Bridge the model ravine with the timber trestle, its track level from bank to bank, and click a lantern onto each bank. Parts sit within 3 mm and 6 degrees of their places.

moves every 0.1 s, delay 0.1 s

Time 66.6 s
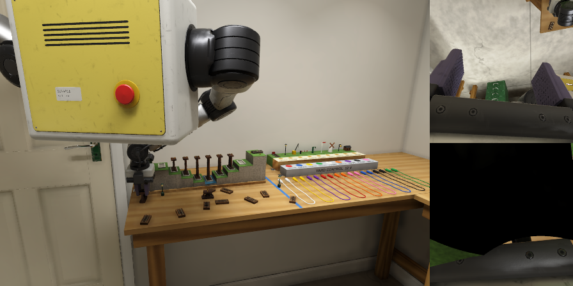C513 R427599477499599515600500505021e499514476 L357459477500600499599500485094e313429410

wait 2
R500491500
R501480500
R506470503
R514465505
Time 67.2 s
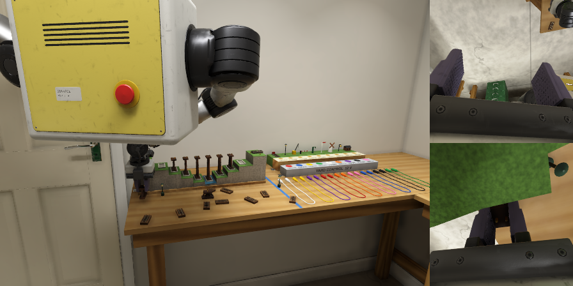C513 R428591477499599515600500505021e501509478 L357459477500600499599500485094e313429410

R529467510500499500500
R544474515500498500500
R555483519499498500500
R559490520499498500500
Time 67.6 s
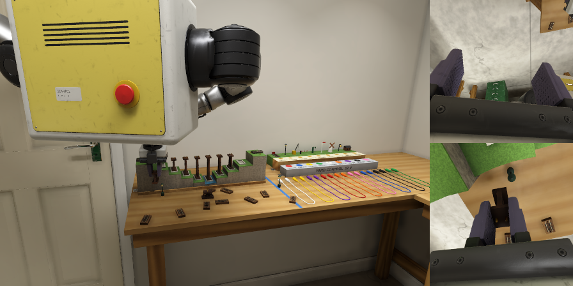C513 R445580483499599515600500508021e519498479 L357459477500600500599500485094e313429410

R561493521500497500500
R562494521500497500500
R562494521500497499500
R561494521500497499500
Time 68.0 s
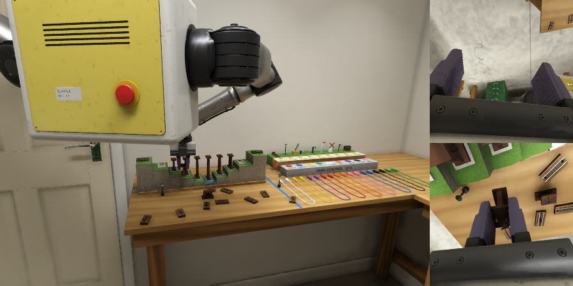C513 R471577492498599515599500512021e542491474 L357459477500600500599500485094e313429410

R561494521500496500500e544484478
R562494521500496500500e540484477
R562494521500497500500
R561494521500497499500
